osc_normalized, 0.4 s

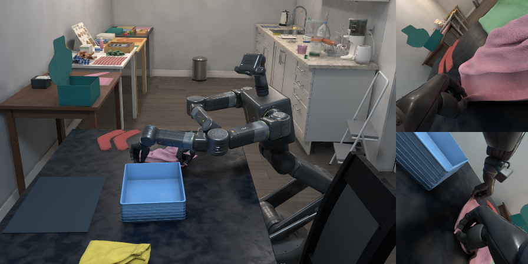R 505 118 785, 4 -23 -97, 99 -11 7, 0, tips 16 43 122, 21 59 125, 4 56 124, -13 55 121, -28 57 109. L 715 75 783, 17 -6 -98, -14 99 -9, 1, tips 17 -42 122, 21 -59 125, 4 -58 124, -12 -54 122, -28 -56 109. Base. Camera 844 1811 1632, -21 -90 -37, -98 22 2

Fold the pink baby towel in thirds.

[-0.012, -0.060, 0.366, 0.050, -0.039, 0.110, 1.00, -0.005, -0.058, 0.026, -0.003, 0.026, 0.010, -0.002, 0.009, 0.006, 0.000, -0.007, 0.000, -0.001, -0.007, 0.000, -0.018, 0.019, 0.368, -0.007, -0.040, 0.000, 1.00, -0.010, 0.059, 0.028, 0.000, -0.027, 0.011, 0.002, -0.006, 0.008, 0.000, 0.000, 0.000, 0.000, 0.000, 0.000, 0.000, 0.000, 0.000]
